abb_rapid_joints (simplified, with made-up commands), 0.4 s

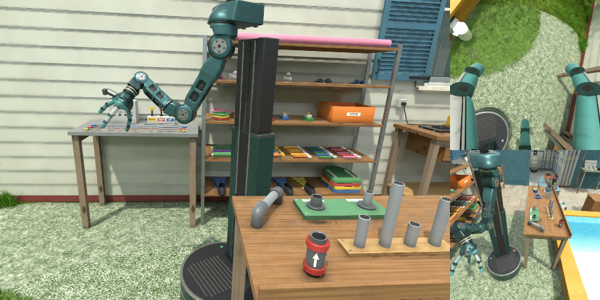R joints 42 23 108 46 -100 88, 516 -267 240, 48 -30 -83, -52 -85 0, 148, tips 0 -84 153, 73 42 153, -73 42 153. Torso joints 804. Base. Camera 745 1107 502, -51 -81 -28, -85 53 4
MoveAbsJ [42.0,22.8,107.8,46.2,-100.3,88.0], v10, fine, tool0;
g_MoveTo 147.8;
Set_thumb [0.0,-84.1,152.5];
Set_index [72.7,42.0,152.6];
Set_middle [-72.7,42.0,152.6];
Set_torso [804.1];
Set_base [0.0,0.0,0.0];

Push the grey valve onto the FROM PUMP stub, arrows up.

MoveAbsJ [41.9,22.8,107.9,46.1,-100.3,88.1], v400, fine, tool0;
Set_base [-0.1,0.0,12.3];
